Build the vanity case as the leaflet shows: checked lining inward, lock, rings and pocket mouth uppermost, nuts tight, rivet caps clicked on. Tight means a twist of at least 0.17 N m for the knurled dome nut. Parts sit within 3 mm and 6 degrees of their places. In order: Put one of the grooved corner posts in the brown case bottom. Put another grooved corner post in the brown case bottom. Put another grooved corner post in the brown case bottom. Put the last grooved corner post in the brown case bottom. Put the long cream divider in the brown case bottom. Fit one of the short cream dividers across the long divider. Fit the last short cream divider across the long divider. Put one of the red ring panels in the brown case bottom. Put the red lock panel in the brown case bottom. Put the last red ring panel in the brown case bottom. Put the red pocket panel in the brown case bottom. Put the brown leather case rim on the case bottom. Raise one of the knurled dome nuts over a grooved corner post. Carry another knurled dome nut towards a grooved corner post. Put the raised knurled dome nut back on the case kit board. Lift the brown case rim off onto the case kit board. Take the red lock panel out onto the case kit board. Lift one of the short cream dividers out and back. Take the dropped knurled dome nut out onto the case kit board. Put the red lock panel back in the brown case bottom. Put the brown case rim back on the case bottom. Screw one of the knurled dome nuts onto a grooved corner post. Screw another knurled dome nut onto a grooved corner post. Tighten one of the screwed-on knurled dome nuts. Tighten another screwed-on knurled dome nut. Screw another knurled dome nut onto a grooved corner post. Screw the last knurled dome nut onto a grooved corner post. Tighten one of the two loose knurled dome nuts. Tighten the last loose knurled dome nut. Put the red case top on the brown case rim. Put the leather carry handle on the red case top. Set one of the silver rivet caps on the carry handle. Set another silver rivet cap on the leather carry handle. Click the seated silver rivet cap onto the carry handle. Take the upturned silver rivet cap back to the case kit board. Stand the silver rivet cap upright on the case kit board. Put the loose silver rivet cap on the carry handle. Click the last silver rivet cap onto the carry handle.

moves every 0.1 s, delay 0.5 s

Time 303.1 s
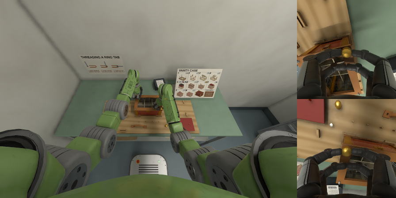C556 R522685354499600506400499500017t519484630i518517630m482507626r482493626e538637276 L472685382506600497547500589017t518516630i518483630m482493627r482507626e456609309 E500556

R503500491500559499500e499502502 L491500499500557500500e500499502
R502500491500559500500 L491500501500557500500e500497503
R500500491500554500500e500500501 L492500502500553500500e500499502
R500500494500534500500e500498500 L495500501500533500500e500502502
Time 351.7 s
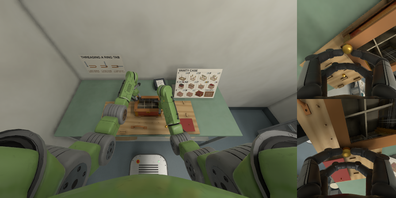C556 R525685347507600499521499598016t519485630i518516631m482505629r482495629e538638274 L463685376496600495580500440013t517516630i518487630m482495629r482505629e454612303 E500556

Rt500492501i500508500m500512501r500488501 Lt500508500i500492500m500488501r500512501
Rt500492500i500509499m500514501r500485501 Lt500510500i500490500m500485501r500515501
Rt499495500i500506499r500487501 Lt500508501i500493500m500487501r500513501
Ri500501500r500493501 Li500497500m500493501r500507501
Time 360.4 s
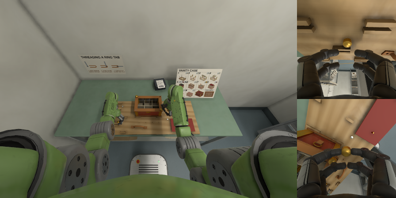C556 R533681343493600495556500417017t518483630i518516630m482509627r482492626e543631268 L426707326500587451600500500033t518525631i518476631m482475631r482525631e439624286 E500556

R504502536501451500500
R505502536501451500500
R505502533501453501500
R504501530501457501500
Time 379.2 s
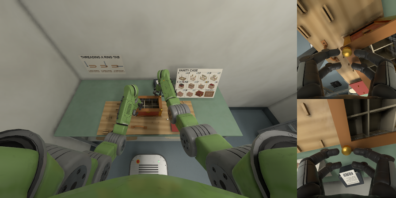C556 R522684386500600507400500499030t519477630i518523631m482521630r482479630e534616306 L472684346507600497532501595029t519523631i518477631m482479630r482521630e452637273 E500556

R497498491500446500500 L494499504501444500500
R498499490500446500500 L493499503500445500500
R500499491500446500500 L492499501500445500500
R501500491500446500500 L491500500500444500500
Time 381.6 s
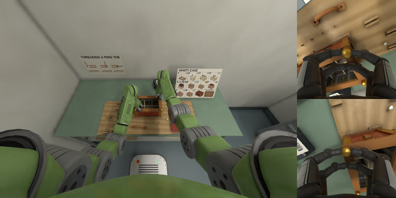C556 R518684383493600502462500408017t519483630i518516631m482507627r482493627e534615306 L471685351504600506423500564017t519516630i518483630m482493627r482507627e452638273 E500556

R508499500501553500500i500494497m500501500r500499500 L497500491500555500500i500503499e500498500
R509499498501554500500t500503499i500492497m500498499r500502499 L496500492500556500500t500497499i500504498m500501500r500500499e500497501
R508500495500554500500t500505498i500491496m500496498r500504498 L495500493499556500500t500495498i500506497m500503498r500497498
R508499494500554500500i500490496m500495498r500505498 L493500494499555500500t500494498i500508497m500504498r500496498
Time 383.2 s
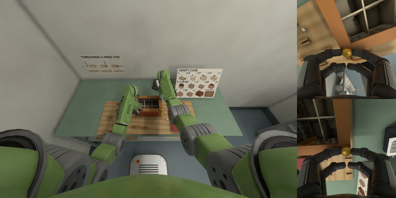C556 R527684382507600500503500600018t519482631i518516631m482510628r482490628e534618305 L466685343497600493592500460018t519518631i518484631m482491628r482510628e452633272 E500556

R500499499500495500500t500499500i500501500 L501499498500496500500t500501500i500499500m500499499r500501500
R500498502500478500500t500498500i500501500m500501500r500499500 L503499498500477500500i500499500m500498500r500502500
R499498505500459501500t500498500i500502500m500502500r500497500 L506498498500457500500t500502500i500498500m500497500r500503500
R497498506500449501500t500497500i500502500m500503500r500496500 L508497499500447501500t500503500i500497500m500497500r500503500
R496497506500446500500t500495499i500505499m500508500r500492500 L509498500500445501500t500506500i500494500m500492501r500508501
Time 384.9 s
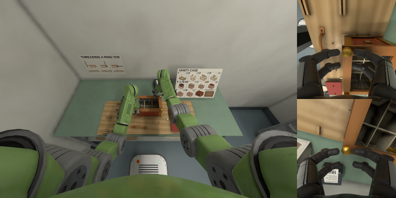C556 R520684386496600506412500452029t519478631i518522630m482522630r482478630e534616306 L472684348507600501482500598029t519522631i518477631m482479630r482521630e452638273 E500556

R500499491500447500500 L492500501500445500500
R501500491500447500500 L491500500500445500500
R503501491500446500500 L492500498500444500500
R505500491500446500500t500503500i500497500m500498500r500502500 L492500497500444500500t500497500i500503500m500502501r500498501
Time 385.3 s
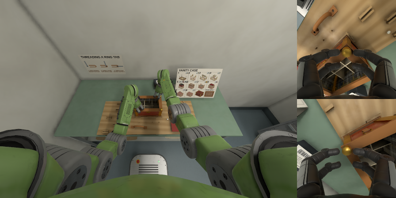C556 R518684383494600502474500403029t519478631i518522630m482522630r482478630e534615305 L470684351504600506415500553029t519522631i518477631m482479630r482521630e452639274 E500556

R506499493500446500500t500505500i500495500m500495500r500505500 L493501495500445500500t500495500i500505500m500505501r500496501
R506500494499449500500 L494500494500448500500i500505500m500505500r500495500
R504500496499468500500t500504500i500495500m500495500r500505500 L497500495500468500500t500496500i500505500m500506500r500495500
R501500498500493500500t500498500i500495500m500495500r500504500 L499501498500493500500t500500499i500501500r500496500
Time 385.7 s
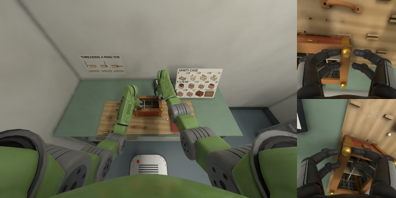C556 R518684379494600497550500414029t519478631i518522630m482522630r482478630e534614305 L467684352499600507403500475029t519522631i518477631m482479630r482521630e452639274 E500556

R498500500501521500500t500500499i500497499m500497499r500503499 L502501501500521500500t500500498i500504498m500504498r500497498
R495500502500542500500t500503497i500493496m500495497r500505497 L505500503500543500500t500497497i500508496m500506496r500494496
R494499504500552500500t500506496i500491494m500493495r500508495 L507500503500553500500t500495497i500511494m500508494r500492495
R495499505500554500500i500492495r500506496 L508499502500556500500
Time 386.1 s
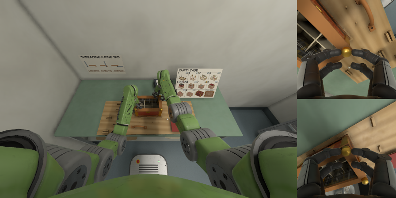C556 R520684377498600493593500463020t519482631i518518631m482517630r482483630e534612306 L464684350495600505441501419020t519518631i518481631m482483631r482517631e452639273 E500556

R496498506501554500500t499507498i500490496m500494498r500506498 L508499500501556500500t500493498i500511495m500506498r500494498
R497498507501554500500 L508499498501556500500
R499498507500554500500i500489496 L507499497500556500500i500511496r500497500
R500498507500554500500 L507499495500556500500r500498500
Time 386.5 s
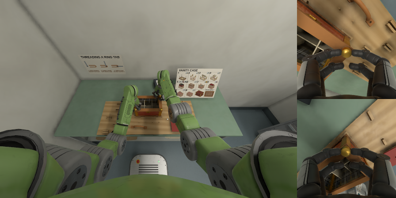C556 R519685378495600494572500430019t519482630i518516630m482513629r482487629e534613306 L465685351497600506414500449018t519517629i518483630m482488629r482513628e452639274 E500556

R502499507500554500500t501505498i500490496m500501501r500499501 L506499494500555500500t500495498i500509496m500500501r500500501
R504499506501554499500t501504498i500492496m500502501r500498501 L505499493500555500500t500497499i500507497m500498502r500502501
R505499505500554499500t500503499i500493497m500503502r500497502 L504500491500556500500t500498499i500506498m500497502r500503502
R507499504500554500500t500502499i500495498m500504502r500496502 L502500491500556499500i500505498m500496502r500504501
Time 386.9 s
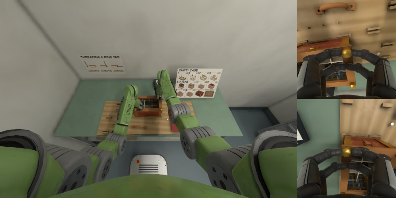C556 R518684382493600500490500401017t518483630i518516630m482507626r482493626e534615306 L470685352503600506408500538017t519516630i518483630m482494626r482507627e452638274 E500556

R508499503500554500500t500501499m500504502r500496502e501498502 L501500491500556499500t500498499i500504498r500504501e500501502
R509499501500554500500i500496498 L499500491500556500500i500503498m500497501r500503501
R509499500500554500500i500495498 L497500491500555500500t500498500i500503499
R509499498500554499500t500503499i500493497m500499500r500501500 L496500492500555500500t500497499i500505498m500500499r500499500
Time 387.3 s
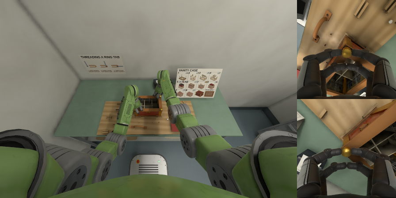C556 R519684385495600505429500430017t519483631i518517631m482508627r482492627e534616306 L472685350506600503455500589017t519517631i518483631m482493628r482508628e452638274 E500556

R509499496500554499500t500504499i500491496m500497499r500503499 L494500493500556500500t500495498i500507497m500503499r500497499
R508499495500554500500t500505498i500490495m500496498r500504498 L493500493500556500500i500508496m500504498r500496498
R507499493500554500500 L493500495500556500500
R507499492500554499500t500504498i500491496m500499499r500501499 L492500497500556500500
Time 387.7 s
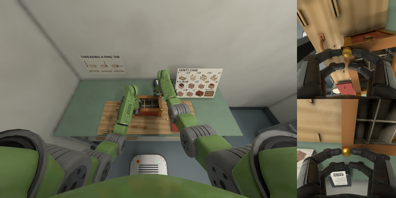C556 R522684386500600507401499512019t519483630i518517631m482512629r482488629e534616306 L472684345506600497544500590018t519518631i518483631m482489629r482512629e452637273 E500556

R505499491500554500500i500492496m500501500 L492499498500556500500i500507497
R504499491500550500500t500503498i500493496r500499501 L492499499500552500500t499496499m500499501r500501501
R503499493500532500500i500493497m500502501r500498501 L495500500500533500500i500506498
R502499496500512500500i500494497 L498500499500512500500t500497499i500505498m500498501r500502501
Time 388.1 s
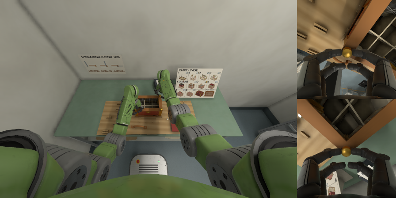C556 R525684385505600504439500579018t519483631i518517631m482509628r482491628e534617305 L469684343502600493596500529017t519518630i518484630m482492628r482509628e452635273 E500556

Rt500503499 Lt500497499m500498501r500502501
R502499498500500500500 L500500498i500504498m500498501r500502501
Rt500504498 Lt500498499m500498501
Rt500503499i500495498 Li500503498
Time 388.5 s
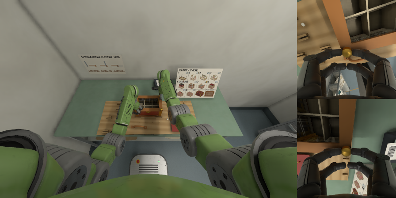C556 R527684382507600500501500600018t519482631i518516631m482510628r482491628e535617305 L466684343497600494592500461017t518517631i518484631m482492628r482509628e452633272 E500556

R501499498500499500500t500501499i500498499 L500500498500499500500t500499500i500501500m500501500
R501499499500495500500t500499500i500501500 L501499498500495500500t500501500i500499500m500501499
R501498502500477500500t500499500m500502500r500498500 L504499498500476500500i500499500m500499499
R500498504500458500500t500498500i500502500m500503500r500497500 L507498497500457500500t500502500i500498500m500498500r500502500
R498498505500449500500t500497500i500502500m500504500r500497500 L508498499500448500500t500503500i500497500m500497500r500503500
R496498505500446500500t500495500i500506500m500508501r500492501 L508498501500445500500t500506500i500494500m500492501r500508500
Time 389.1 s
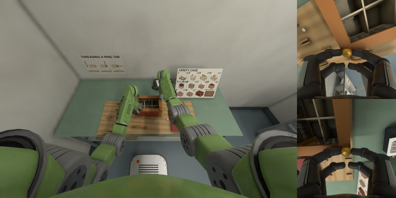C556 R527684382507600500503500600018t519482631i518516631m482511628r482490628e535617305 L466684343497600494592500460018t519518631i518484631m482490629r482511629e452633272 E500556

R495498505500446500500t500497499i500506499m500508501r500492501 L508498502500444500500t500504500i500495500m500490502r500509501
R494498504500446500500i500504500m500507502r500493502 L507498504500444500500t500501500i500498500
R493499502500446500500t500501500i500500499 L506498505500444500500
R492499500500446500500i500498500r500497501 L505499506500445500500m500497501r500502501
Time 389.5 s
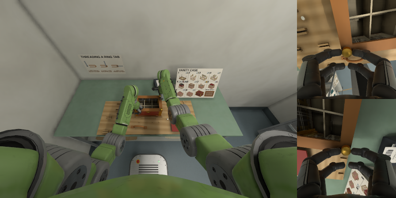C556 R526684384506600503463500593022t519480631i518519631m482512628r482488628e534617305 L468684343500600493600500501022t518520631i518482631m482489628r482512629e452634272 E500556

R492499499500447500500 L503499506500445500500t500499500
R492499497500447500500i500499500 L501499507500445500500m500499500
R493499496500446500500m500501500 L500499507500445500500r500501500
R493499495500446500500 L498500507500444500500
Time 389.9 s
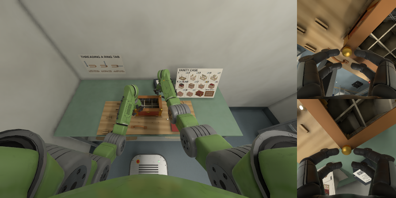C556 R524683386503600506407500538031t519477630i518524631m482520630r482480630e534616305 L471684344505600495567500574030t518524631i518477631m482480630r482520630e452636273 E500556

R494499493500446500500 L497499507500444500500
R495499492500446500500 L495499506500444500500
R497499491500446500500 L494499504500444501500
R498499490500446500500 L493499503500444501500
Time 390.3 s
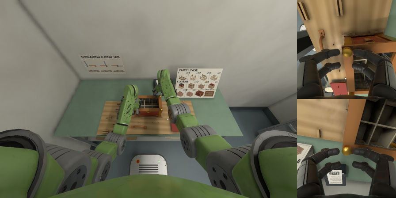C556 R520683386497600506408500461029t519478631i518522631m482521630r482478630e534615306 L472684348507600500492500600029t518523631i518478631m482478631r482522631e452638274 E500556

R500499490500446500500 L492499501500445500500
R502500490499446500500 L491500500500444500500
R503500492500446500500 L492501498500445500500
R505500492500446500500t499503499i500497500m500498500r500502500 L492501497500445500500t500497500i500503500m500503500r500497500
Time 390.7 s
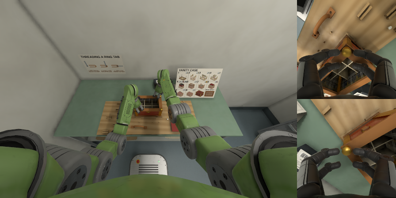C556 R518683384494600502464500407029t519478631i518522631m482522630r482478630e534614305 L471684351505600505421501562029t518522631i518478631m482478631r482522631e452638274 E500556

R506500493500446500500t499505499i500495500m500495500r500505500 L493500495500445500500t500495500i500505500m500505500r500495500
R506500494500450500500t500505500 L494500494500448501500t500495500i500505500
R504500496500469500500i500495500m500495500r500505500 L496500495500467501500t500496500i500505500m500505500r500495500
R501500498500493500500t500498500i500495500m500495500r500505500 L499500498500492500500i500500499m500504500r500495500
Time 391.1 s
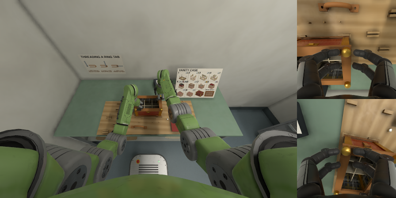C556 R518684380494600497542500409029t519478631i518522631m482522630r482478630e534613306 L467684352499600507401500484029t518522631i518478631m482478631r482522631e452639274 E500556

R498500500500520500500t500499499i500497499m500498499r500502499 L502501501500521500500t500501499i500504498m500502499r500498499
R495500502500541500500t500503497i500494496m500495497r500505497 L505500503500543500500t500498497i500508496m500505497r500495497
R494499504500552500500t500507497i500491495m500493496r500507496 L507500503500554500500t500496497i500512495m500508495r500493495
R494499505500554500500t500506497m500493496r500507496 L508500502500556500500t500495497r500493496
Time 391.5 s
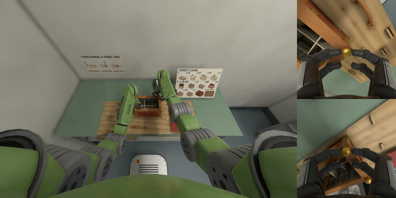C556 R520684378497600494592500461021t518482631i518518631m482518630r482482630e534611305 L464684350494600504439500421021t518518631i518481631m482482631r482518631e452639274 E500556

R495498506500554500500t500507498i500490496m500493498r500507498 L508499500501556499500t500494497i500512495m500507497r500493497
R497498506500554500500t500507498i500489496 L508499498501556499500t500493497m500504499r500496499
R499498507501554500500 L507499497500555500500
R501499507501554500500m500499500r500501500 L507499495500556500500m500501500r500499500
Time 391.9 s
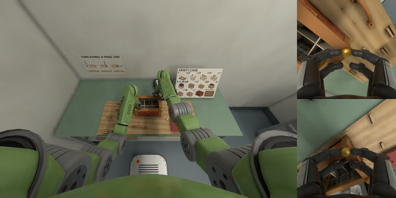C556 R519684379495600495572500430019t519481630i518516630m482514629r482486629e534613306 L465684351496600506414500449019t518517630i518483630m482487629r482513629e452639274 E500556

R502499507500554500500t500505498i500490496m500501501r500499501 L506499494500556500500t500495498i500510496m500500501r500500501
R504499506500554500500t500503498i500492496m500503501r500497501 L505499493500556500500t500496498i500508496m500498501r500501501
R505499505500554500500t500502499i500493497m500504502r500496502 L504500492500555500500t500497499i500507497m500497502r500503502
R507499505500554499500t500501499i500495498m500504502r500496502 L502499491500555499500i500506498m500496502r500504502
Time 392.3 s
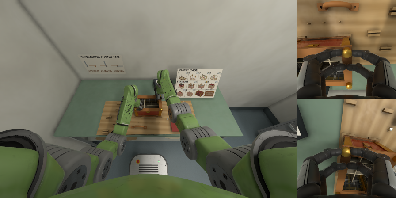C556 R517684382493600499500499400017t519483630i518516630m482507626r482493626e534614306 L469684352502600507404500528017t518517630i518484630m482493626r482507626e452638274 E500556

R508499503500554499500m500504502r500496502e499496504 L500499491500556499500t500498499i500504498e500501501
R508499502501554500500e500499501 L499500491500556500500m500497501r500503501
R509499500501554500500t500502499m500501500r500499500e500501501 L497500491500556500500i500504498
R509499498500554500500t500504499i500492497m500498499r500502499e500501502 L496500492500556500500t500497499i500506498m500501500r500499500
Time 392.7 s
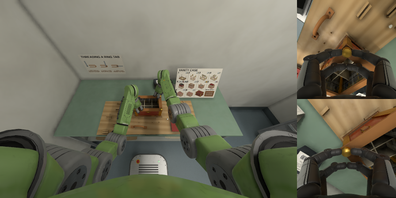C556 R518684385494600504436499423017t519483630i518517631m482508627r482492627e534615306 L472684350506600503446500584017t518517630i518484631m482493627r482508627e452638274 E500556

R509499496500554500500t500505498i500491496m500496498r500504498 L494500493500555500500t500495498i500507497m500503499r500497499
R509499495500554500500i500490495m500495498r500505498 L493499494500556500500t500494498i500509496m500504498r500496498
R508499494500554500500 L493499495500556500500e500498500
R506499493500554499500m500499499r500501499 L492500497500556500500t500495498i500508496e500498501
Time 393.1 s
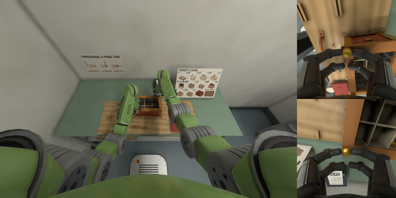C556 R522684386500600507400499502018t519482630i518517631m482512629r482488629e534616306 L472684346506600497535500594018t519518630i518484631m482489629r482511629e452637273 E500556

R505499491499554500500t500504498i500491496m500501500r500499500 L492499499500555500500i500507497m500500501r500501500e500496501
R504498491500551500500t500503499i500493497m500502501r500498501 L492499499500552500500t500496498m500499501r500501501e500496501
R503499494500532500500m500503501r500497501 L495500499500533500500i500506497r500502501
R502499496500512500500t500503498i501494497m500503501r500498501 L498500499500513500500m500498500
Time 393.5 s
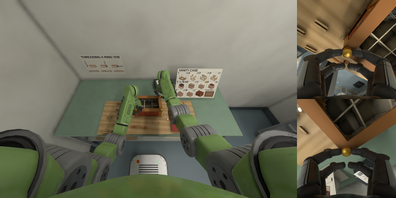C556 R525685385504600505432499573017t519483630i518517631m482509628r482491628e535617305 L470685343502600493592500538017t519518630i518484630m482491628r482509628e452636273 E500556

Rm500502501r500498501 Lt500497499i500505498m500498501r500502501
hold
Rt500502499i500496498 Lt500498499i500504498
R502499499500499500500t500501500i500498500r500501500 L501499498500499500500t500499500i500501500m500501500r500499500
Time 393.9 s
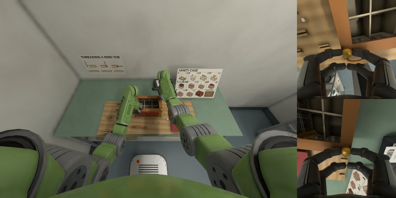C556 R526685382507600501498500600018t519483631i518516631m482509628r482491628e535618305 L466685343497600494593500464017t519518630i518484631m482492628r482509628e452635272 E500556

R502498499500495500500t500499500i500501500r500500499 L501499498500495500500t500501500i500499500m500500499r500500499
R501498502500477500500t500499500m500501500r500499500 L504498498500477500500t500501500i500499500m500499499r500501499
R500498505500458500500t500498500i500502500m500502500r500498500 L507498498500457500500t500502500i500498500m500498500r500502500
R498497505500449500500t500498499i500502499m500503499r500497500 L508498499500447500500t500502499i500498499m500497500r500503500
R496498505500446500500t500494500i500506499m500508500r500492500 L508498500500445500500t500506500i500495500m500492501r500508501
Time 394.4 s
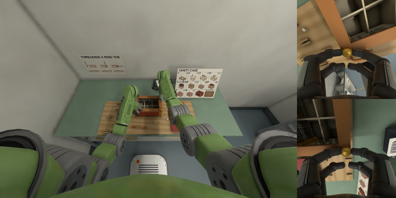C556 R526685382507600500503500600018t519482631i518516631m482511629r482489629e535618305 L466685343497600494592500460018t519518630i518484630m482490629r482511629e452635272 E500556

R495499504500446500500t500497499i500505499m500508501r500492501 L508498502500445500500t500503500i500495500m500491502r500509502
R494499503500446500500t500499500i500503500m500507502r500492502 L508498503500445500500t500501500i500497500m500492502r500508502
R493498502500446500500m500504502 L506498505500444500500m500495502
R492498501500446500500i500499500 L505499506500444500500t500499500m500497501
